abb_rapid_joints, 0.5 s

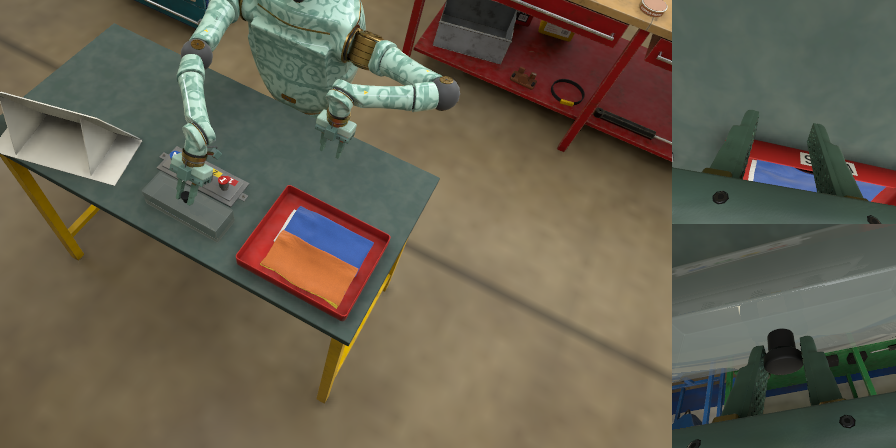R joints 105 -6 -100 35 99 -76 70, 743 -16 936, 51 -2 -86, 3 100 0, 29. L joints 137 70 -115 136 127 -100 94, 398 281 978, 15 -1 -99, 0 100 -1, 44. Torso joints 245. Base. Camera 1377 665 2271, -49 -16 -85, -45 89 9
T_ROB_R: MoveAbsJ [104.5,-6.3,-100.3,35.2,99.1,-76.1,70.2], vmax, fine, tool0;
T_ROB_R: g_MoveTo 29.0;
T_ROB_L: MoveAbsJ [136.8,70.2,-114.7,135.7,127.3,-100.4,94.2], vmax, fine, tool0;
T_ROB_L: g_MoveTo 44.2;
Set_torso [244.7];
Set_base [0.0,0.0,0.0];

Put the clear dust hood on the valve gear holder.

T_ROB_R: MoveAbsJ [108.0,-6.5,-97.4,34.6,101.5,-81.0,70.0], vmax, fine, tool0;
T_ROB_R: g_MoveTo 23.1;
T_ROB_L: MoveAbsJ [136.8,70.3,-114.7,135.7,127.3,-100.4,94.2], vmax, fine, tool0;
Set_base [0.1,-0.1,0.0];
